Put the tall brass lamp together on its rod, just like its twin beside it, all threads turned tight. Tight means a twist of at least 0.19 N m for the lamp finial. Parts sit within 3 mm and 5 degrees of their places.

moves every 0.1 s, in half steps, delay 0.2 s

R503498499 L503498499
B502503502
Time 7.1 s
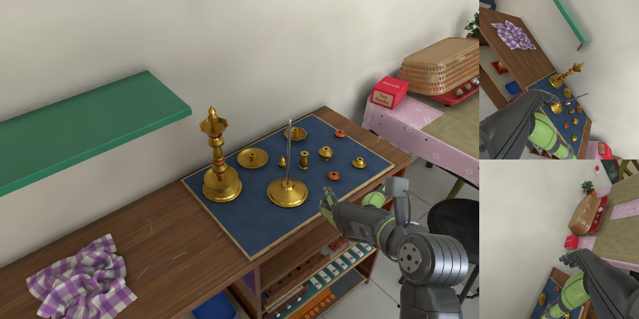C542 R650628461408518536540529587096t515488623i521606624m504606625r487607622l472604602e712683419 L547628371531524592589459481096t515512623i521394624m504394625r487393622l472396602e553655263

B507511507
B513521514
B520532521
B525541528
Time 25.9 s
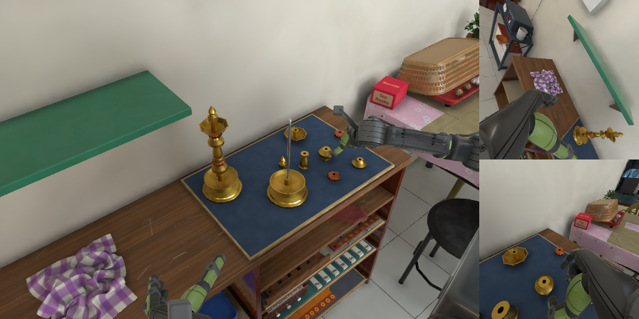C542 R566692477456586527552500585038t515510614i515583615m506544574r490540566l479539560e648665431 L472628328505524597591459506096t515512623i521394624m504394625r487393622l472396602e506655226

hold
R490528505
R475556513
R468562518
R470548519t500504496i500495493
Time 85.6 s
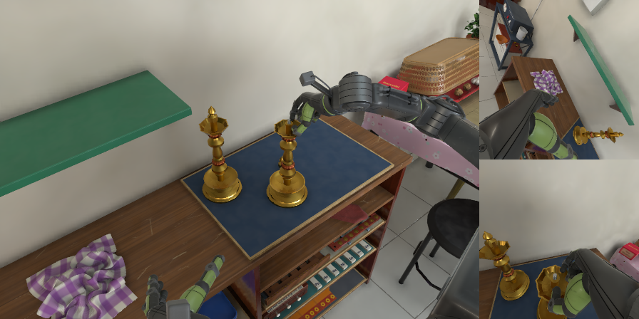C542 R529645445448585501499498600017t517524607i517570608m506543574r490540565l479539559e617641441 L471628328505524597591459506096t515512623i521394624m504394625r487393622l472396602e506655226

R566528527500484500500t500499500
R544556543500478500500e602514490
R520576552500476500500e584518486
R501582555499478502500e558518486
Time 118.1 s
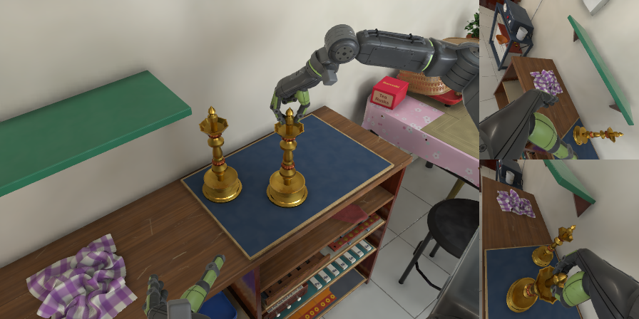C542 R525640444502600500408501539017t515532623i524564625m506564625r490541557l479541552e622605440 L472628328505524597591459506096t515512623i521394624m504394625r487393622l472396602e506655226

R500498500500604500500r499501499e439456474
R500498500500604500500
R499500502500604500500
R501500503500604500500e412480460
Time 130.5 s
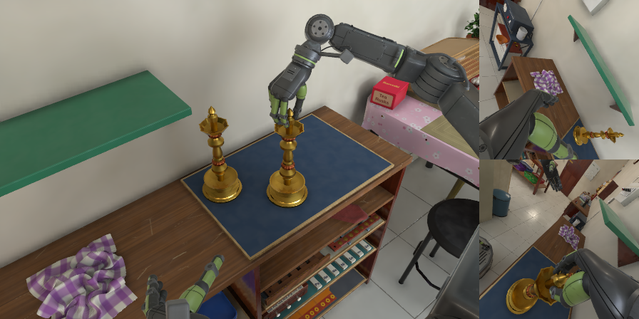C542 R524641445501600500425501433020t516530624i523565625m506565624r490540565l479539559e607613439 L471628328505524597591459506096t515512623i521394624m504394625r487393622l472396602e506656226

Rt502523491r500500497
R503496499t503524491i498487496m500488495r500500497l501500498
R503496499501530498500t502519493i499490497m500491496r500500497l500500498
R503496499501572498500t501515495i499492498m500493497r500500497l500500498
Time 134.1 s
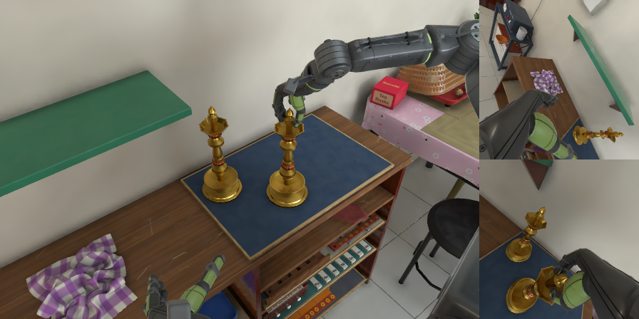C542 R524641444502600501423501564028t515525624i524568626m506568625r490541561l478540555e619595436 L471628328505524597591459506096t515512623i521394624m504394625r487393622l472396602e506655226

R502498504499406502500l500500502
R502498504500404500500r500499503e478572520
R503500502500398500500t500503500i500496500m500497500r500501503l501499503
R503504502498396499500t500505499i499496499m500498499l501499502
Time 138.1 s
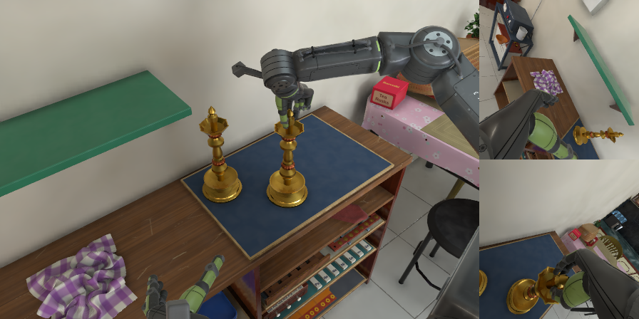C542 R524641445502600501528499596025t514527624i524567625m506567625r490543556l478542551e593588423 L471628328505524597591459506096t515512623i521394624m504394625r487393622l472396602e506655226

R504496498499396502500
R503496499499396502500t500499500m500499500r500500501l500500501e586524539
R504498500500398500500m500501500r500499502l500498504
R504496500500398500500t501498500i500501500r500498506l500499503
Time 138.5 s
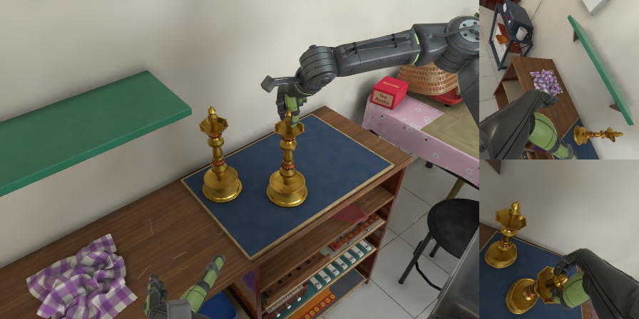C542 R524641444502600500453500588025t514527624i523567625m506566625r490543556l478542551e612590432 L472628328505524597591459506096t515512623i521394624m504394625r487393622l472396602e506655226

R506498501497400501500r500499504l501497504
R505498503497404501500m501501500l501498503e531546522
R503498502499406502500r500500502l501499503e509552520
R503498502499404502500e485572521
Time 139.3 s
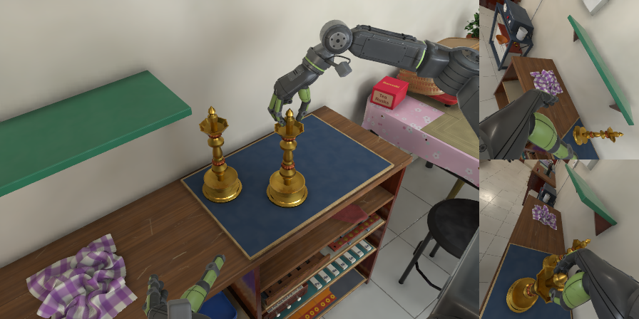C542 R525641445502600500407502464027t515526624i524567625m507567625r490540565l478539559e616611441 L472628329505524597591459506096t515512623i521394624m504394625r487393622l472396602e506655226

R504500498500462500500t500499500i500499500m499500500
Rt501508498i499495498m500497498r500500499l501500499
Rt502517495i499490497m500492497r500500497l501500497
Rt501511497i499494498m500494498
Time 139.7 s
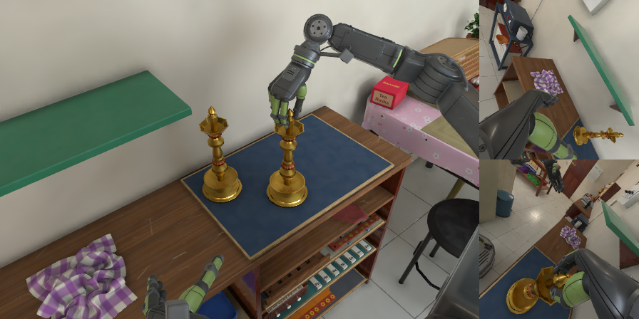C542 R525641445502600500426501433021t515529624i523565625m506565625r490540566l479539559e606613439 L471628328505524597591459506096t515512623i521394624m504394625r487393622l472396602e506656226

Rt502512496i499493498m500493497r500500497l501500497
R503496499502526501500t502515496i499492498m499491497r500500497l500500498
R503496499502568501500t502516495i499491498l500500498e563490513
R504496500500594500500t502518495i499490498m500490497r500500497l500500498
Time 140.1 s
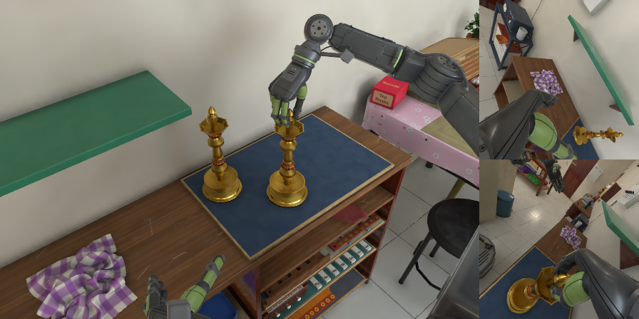C542 R525641445502600500421502439018t515531623i524564625m506564624r490540562l479539556e608613440 L471628328505524597591459506096t515512623i521394624m504394625r487393622l472396602e506656226

R503496499499598502500t502520493i498489497m500489496l500501498
R501498498499598502500t502523491i498486495m500486494r500501497l500501498e542464497
R501498498500598500500t503526489i497485494m499485493l500501498
R501498498500598500500i498485495l500501498
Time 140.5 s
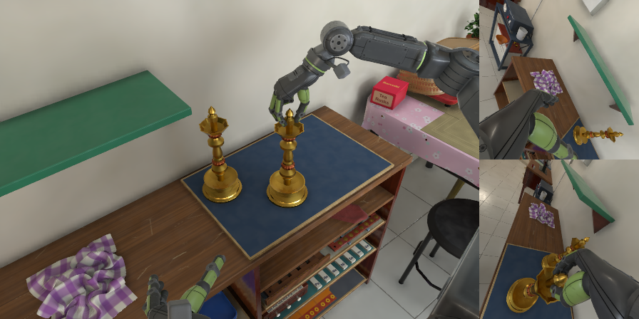C542 R525641444502600500400502504017t515532624i524564625m506564625r490540559l479540553e621608441 L472628328505524597591459506096t515512623i521394624m504394625r487393622l472396602e506655226

R500498500500600500500r499501499
R500498500500604500500m500486494l500501499
R500498500500604500500e438454471
R500498500500604500500t502523491i497488496m500488495r500501499
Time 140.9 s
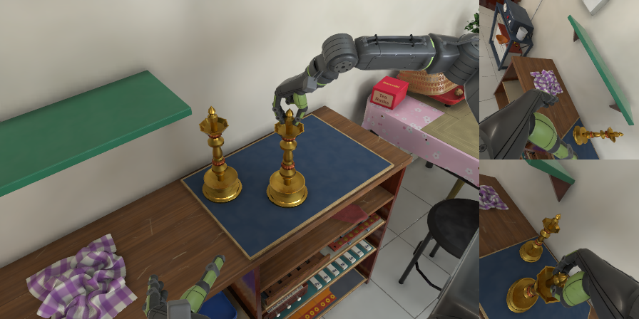C542 R524641444502600500429501570017t515532623i525563625m506564624r490541557l478541551e617599438 L472628328505524597591459506096t515512623i521394624m504394625r487393622l472396602e506655226

R499500502500604500500t503527489i497487495m500486494
R501500503500604500500r500501499e410480459
R502500501500604500500e410482451
R502502501500604500500e409480441
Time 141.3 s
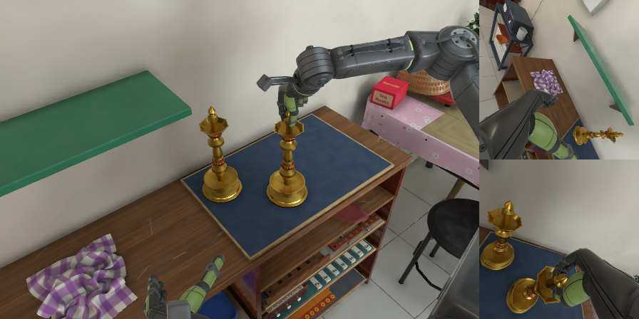C542 R524641445501600500497500600017t514531624i524562625m507564625r490542556l478542551e601593430 L471628328505524597591459506096t515512623i521394624m504394625r487393622l472396602e506655226

R502502504500604500500e411486435
R503500502500584500500
R504500500500544500500t509527489i498489496
hold
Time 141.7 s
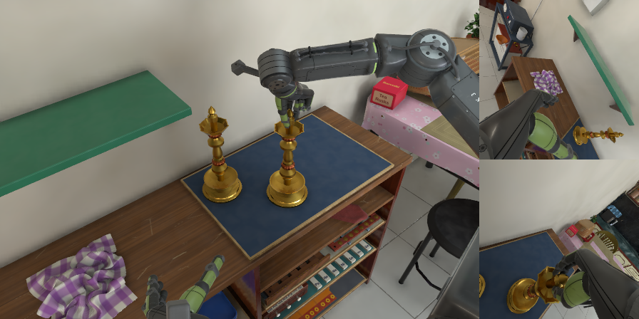C542 R524641445501600501563499578017t510532623i524561624m507565625r490543556l478542551e583591419 L471628328505524597591459506096t515512623i521394624m504394625r487393622l472396602e506655226

Rt512527489m498484493
hold
R504500500500502500500t506516495i498494498m499491496
R504500500500506500500t499502500i500499500m501499500
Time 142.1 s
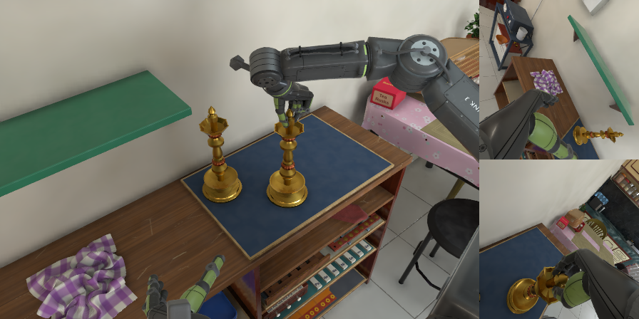C542 R524641445501600501567499574017t511531623i525561624m506565625r490543556l478542551e582591418 L471628328505524597591459506096t515512623i521394624m504394625r487393622l472396602e506655226

R504500500500488500500t499498500i500502500m501502500
R504500500497444501500t499497500i500504500m501504500
R503500499497410501500e574474536
R506496499499398502500t500498500
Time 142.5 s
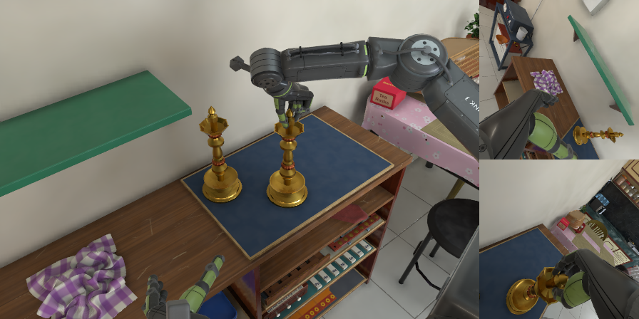C542 R524641445502600500555499584022t510529624i525564624m507567625r490543556l478542551e586590420 L471628328505524597591459506096t515512623i521394624m504394625r487393622l472396602e506655226

R504496498502396501500t505503501i499498501m499496500r500498510l501497509
R503496499500396500500e589508543
R503496499500416500500m499496501
R503496499501456503500t502509498i499497499m500497499r500500502l500500501
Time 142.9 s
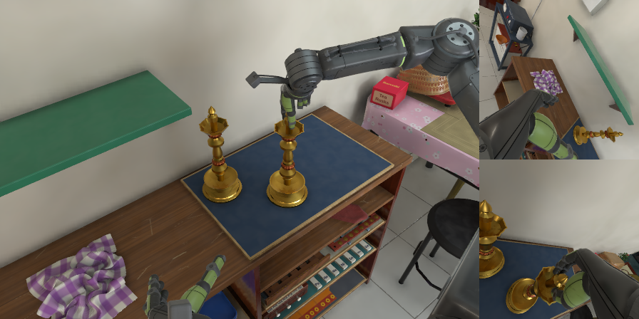C542 R524641445502600500482500598022t513529624i524564625m507566625r490540564l479539558e604588429 L472628328505524597591459506096t515512623i521394624m504394625r487393622l472396602e506655226

Rt501520493i498491497m500493497r500500497l500500498
Rt501522492i498490497m500492496l501500497
Rt501527489i498487496m499489495r500500497
Rt501528488i498487495m499488494r500500497l501501497
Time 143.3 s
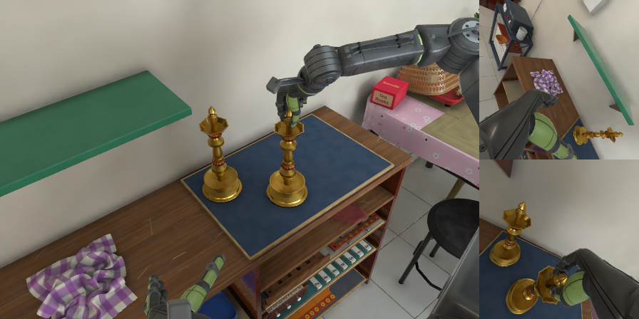C542 R524641444501600501463500593018t515531624i523564625m506565625r490540563l479539558e610590431 L471628328505524597591459506096t515512623i521394624m504394625r487393622l472396602e506655226

R503498502498520499500t500525490i499488496m500489495
R503498502498560499500t501526490r500500497l500500498e449484473
R502498504500590500500t501525490r500501497l500500498
R501498503501602498500
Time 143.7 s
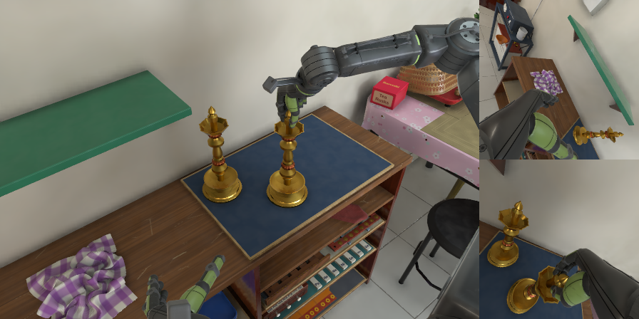C542 R524641444501600500482501598017t513531624i525562625m507565624r490540560l479540555e605588429 L472628328505524597591459506096t515512623i521394624m504394625r487393622l472396602e506655226

R503498502501586498500t507526490m499487495r500501497l500501498
R506498501500546500500t511526490m498486494l500501498
Rt515526490m498485494r500501498
hold
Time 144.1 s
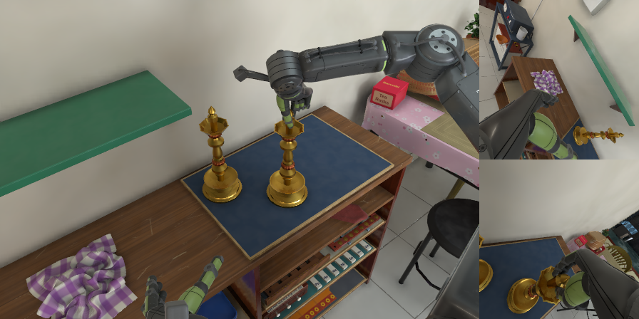C542 R523641445502600500537499593014t504533622i525559624m507566625r490541557l478540552e590589423 L471629328505524597591459506096t515512623i521394624m504394625r487393622l472396602e506655226

Rt516526490r499502499l500501499
R507498500500502500500t508515496i498495499m500492497r500501500l500501500
R506498501500506500500t500502500i500499500m500499500r500499500l500500501e493496493
R504498500500486500500t499498500i500501500m500502500l500499501e509492501
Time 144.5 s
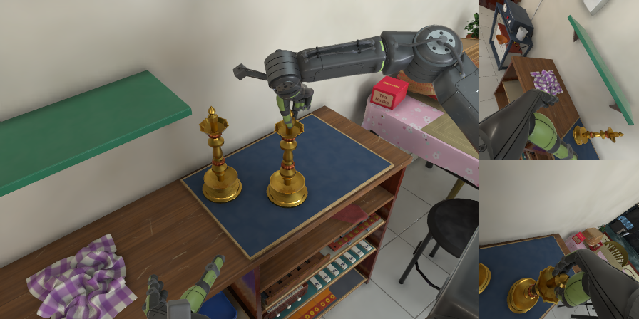C542 R524641445501600500538499592015t506533623i525560625m506566625r490543556l478541551e590589423 L471628328505524597591459506096t515512623i521394624m504394625r487393622l472396602e506655226

R504498500500440500500t499497499i500503499m500504500r500499500
R506498499498404499500t500502499i499498499m500499500
R507496500498392499500t510500502i498502501r500499507l501499506e593506543
R504496498499410502500t510499502i499503501m500496500r500499510l501498508
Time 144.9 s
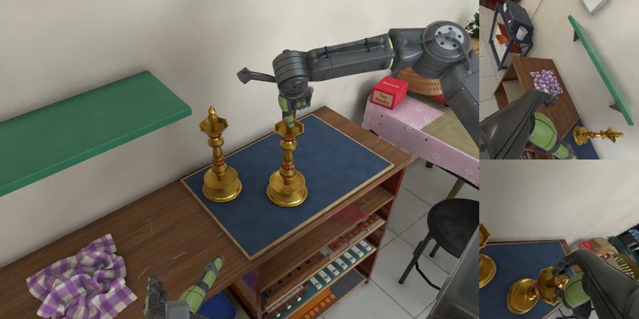C542 R524641445502600500504500600021t505530622i525563624m506568625r490542556l478541552e599588427 L471628328505524597591459505096t515512623i521394624m504394625r487393622l472396602e506655226

R502496497501452503500t508504500i499499500m500499500l501499506
Rt501515495i499493498m500495498r500500501l501500501
Rt503524491i498487496m499491496r500500497l501500497
Rt505528489i498485495m499489495l501500497
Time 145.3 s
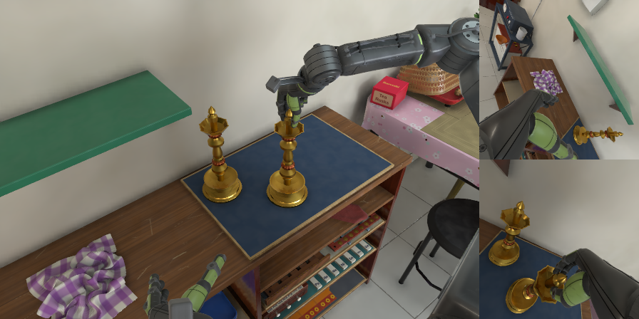C542 R524641445502600500463500593020t513530624i524565625m506565625r490540565l479539559e609590431 L472628329505524597591459506096t515512623i521394624m504394625r487393622l472396602e506655226

Rt506528489m500488495r500500497l501500497
R502498501500518500500t506528489i497485495r500500497l501500498
R499498502500558500500m500488495l500500498
R499500502500590500500r500500497l500500498e419484459
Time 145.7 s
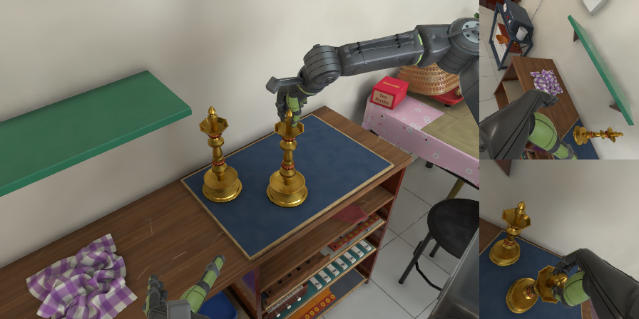C542 R524641444501600500468500595017t512532623i525563625m507564624r490540561l480539555e608589431 L472628328505524597591459506096t515512623i521394624m504394625r487393622l472396602e506655226

R499500502500604500500t509529488l500501498
R502498501500586500500t513528489r500501498l500501498
R503498499500546500500t517527489r499501498
Rt519527489m499486494l500501499
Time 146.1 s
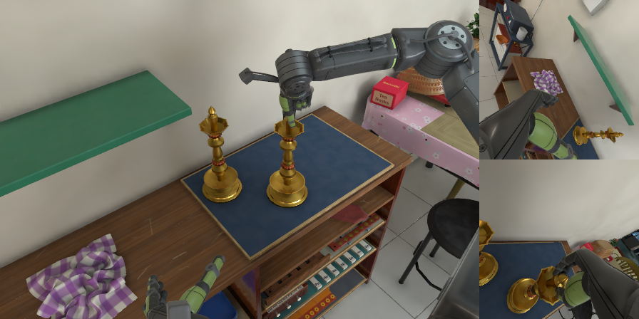C542 R524641445501600500532499595014t503534622i524561625m507564624r491540558l479540553e592588423 L471628328505524597591459506096t515512623i521394624m504394625r487393622l472396602e506655226

hold
Rt520528489r500501499l500501499
R504498500500502500500t510516496i498493498m499492497
R504500500500504500500t497502499i500499500m500499500r500500501l500499500
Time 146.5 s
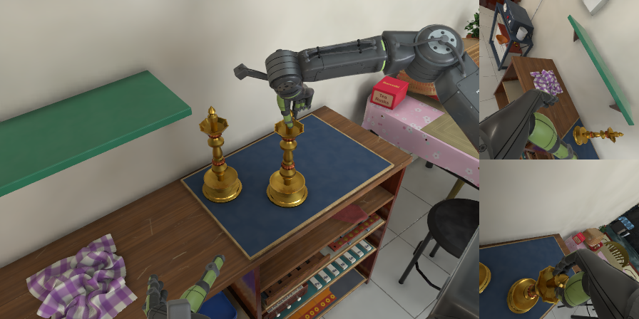C542 R524641445501600500537499593016t508532623i524561625m507565624r490541557l478541551e591589422 L471628328505524597591459506096t515512623i521394624m504394625r487393622l472396602e506655226

R504498500t495499499i500502500m500501500r500499501l500499501
R504498500498498499500t497497499i500504500m500503500
R504490500500490500500t501490500i500509500m500509500r500500502l501500502
R504476500500484500500t506489501i500511500m500510500r500500504l501499503
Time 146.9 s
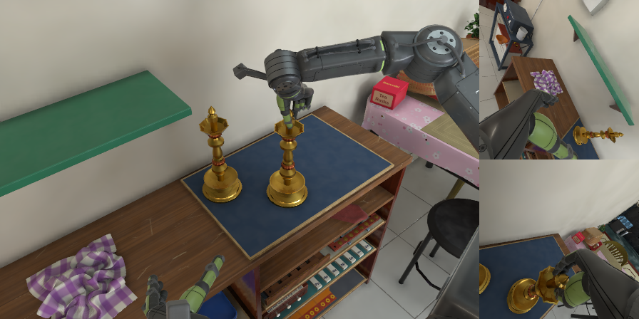C542 R524641445502600500538499593020t505530623i524564625m507567625r490541557l478540552e590589422 L471628328505524597591459506096t515512623i521394624m504394625r487393622l472396602e506655226

R504456500500476500500t508492501i499507500m500504500r500499504
R503436499500468500500t507497501m500499500r500498503l500499505e526470495
R516428493502472501500t504500501r500499503e536464494
R542440481502484501500e548468502
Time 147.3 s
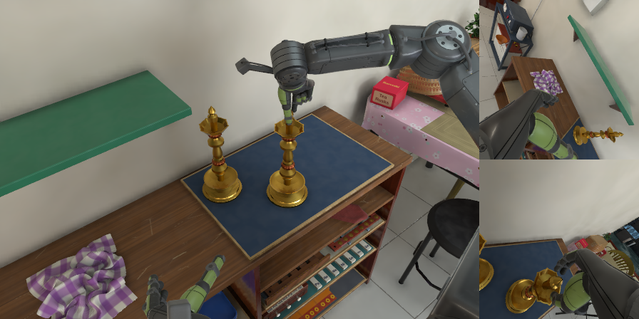C542 R524633445502600500521499598039t512520624i524573625m507574625r490540562l479539556e595585422 L471628328505524597591459506096t515512623i521394624m504394625r487393622l472396602e506655226

R566462470t501501500r500500502l501500502e560474509
R581478463t501500500r500500502e570470505
R588488460e577468498
R591494460r500501501e577476498
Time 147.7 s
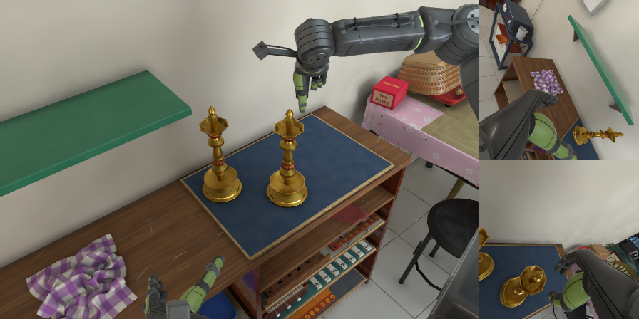C542 R535623439501600501514499599037t514521624i523573625m507573625r490539565l479539559e608578423 L471628328505524597591459506096t515512623i521394624m504394625r487393622l472396602e506655226

R590500461r500501501e575490504
R590504464e575498509
R583510472
R567514483
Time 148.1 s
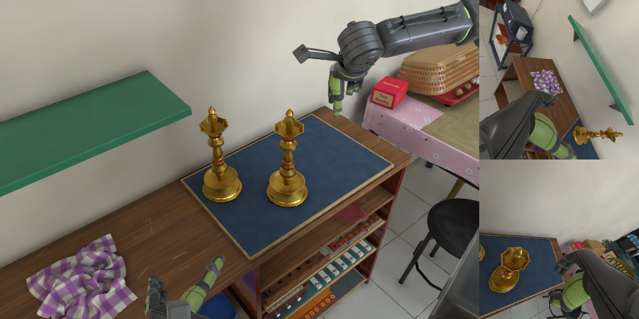C542 R554623430501600501514499599038t515521624i523573625m507573625r490540566l479539560e624575424 L471628328505524597591459505096t515512623i521394624m504394625r487393622l472396602e506655226

R542514493
R520506498
hold
hold
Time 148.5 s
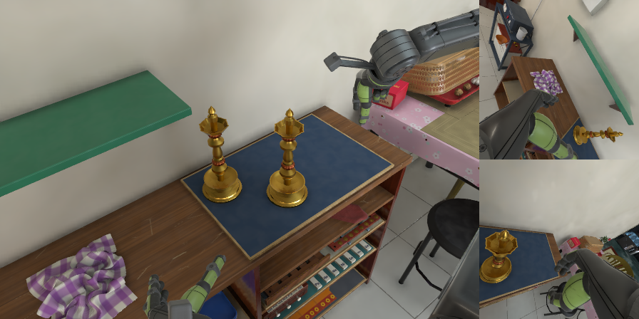C542 R564626428501600501514499599038t515521624i523573625m507573625r490540566l479539560e633577425 L472628328505524597591459506096t515512623i521394624m504394625r487393622l472396602e506655226

hold
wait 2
R501500503
hold
hold
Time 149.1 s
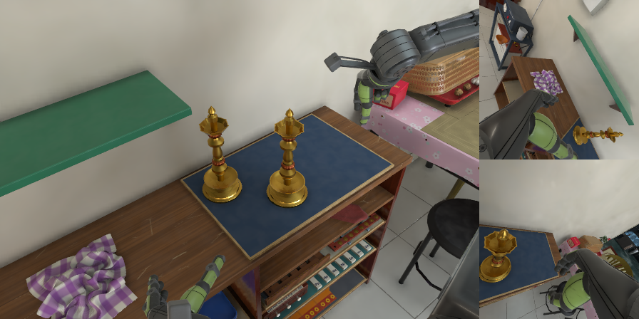C542 R564626428501600501514499599038t515521624i523573625m507573625r490540566l479539560e632577425 L472628328505524597591459506096t515512623i521394624m504394625r487393622l472396602e506655226

hold
hold
hold
hold
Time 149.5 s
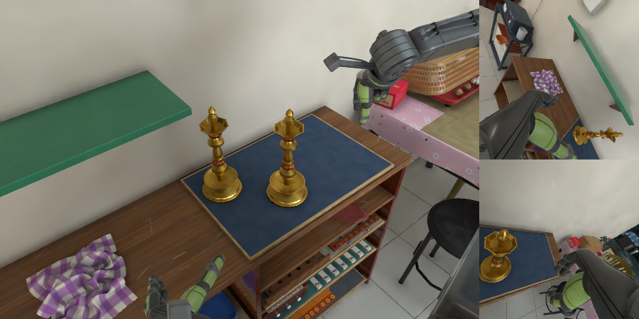C542 R564626428501600501514499599038t515521624i523573625m507573625r490540566l479539560e632577425 L472628328505524597591459506096t515512623i521394624m504394625r487393622l472396602e506655226

hold
hold
hold
hold
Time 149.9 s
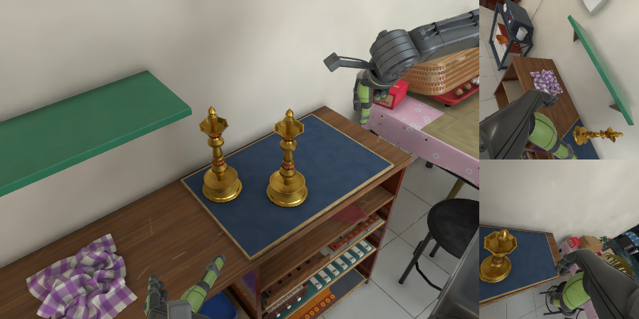C542 R564626428501600501514499599038t515521624i523573625m507573625r490540566l479539560e632577425 L472628328505524597591459506096t515512623i521394624m504394625r487393622l472396602e506655226

hold
